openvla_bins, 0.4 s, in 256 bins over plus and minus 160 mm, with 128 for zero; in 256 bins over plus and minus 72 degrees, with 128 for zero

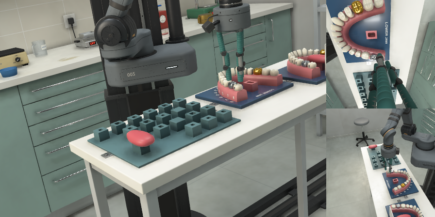R 213 -96 1221, 14 93 34, 97 -5 -25, 29. Base. Camera 390, -14 -94 -32

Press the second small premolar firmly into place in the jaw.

125 112 127 143 148 136 58 128 128 128
